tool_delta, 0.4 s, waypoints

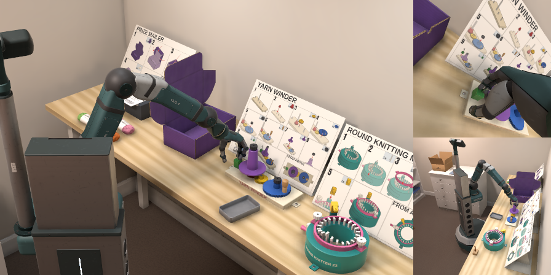R 98 1245 1899, 0 100 0, 89 0 46, 44, tips 15 17 124, 21 77 125, 4 76 125. Base. Camera 1313, 0 52 85, 100 0 0

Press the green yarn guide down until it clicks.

R501499510500500500499t500500500i500499500m500501500
